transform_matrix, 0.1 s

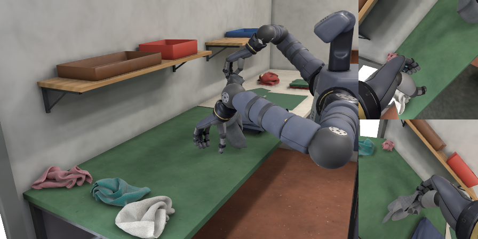R 441 -110 335, 14 0 -99, 99 0 14, 0, tips 15 52 119, 21 62 126, 2 57 124, -12 53 122, -28 55 109. L 459 289 193, 0 0 -100, -82 58 0, 52, tips 15 -13 124, 21 -80 125, 4 -80 125, -13 -81 122, -27 -83 109. Base. Camera 271 1321 647, 27 -91 -32, -96 -26 -5
right matrix: 0.001 0.991 0.137 0.441 1.000 0.000 -0.003 -0.110 -0.003 0.137 -0.991 0.335; gripper: 0.000; thumb: 0.015 0.052 0.119; index: 0.021 0.062 0.126; middle: 0.002 0.057 0.124; ring: -0.012 0.053 0.122; little: -0.028 0.055 0.109
left matrix: -0.578 -0.816 0.002 0.459 -0.816 0.578 -0.002 0.289 0.000 -0.003 -1.000 0.193; gripper: 0.052; thumb: 0.015 -0.013 0.124; index: 0.021 -0.080 0.125; middle: 0.004 -0.080 0.125; ring: -0.013 -0.081 0.122; little: -0.027 -0.083 0.109
base: 0.000 0.000 0.000

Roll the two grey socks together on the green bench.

right matrix: 0.001 0.990 0.138 0.459 1.000 -0.001 -0.002 -0.110 -0.002 0.138 -0.990 0.314; thumb: 0.021 0.079 0.101; index: 0.020 0.035 0.114; middle: 0.004 0.046 0.119; ring: -0.012 0.054 0.122; little: -0.027 0.055 0.109
left matrix: -0.578 -0.816 0.002 0.459 -0.816 0.578 -0.003 0.288 0.001 -0.003 -1.000 0.193; thumb: 0.015 -0.014 0.124; middle: 0.004 -0.079 0.125
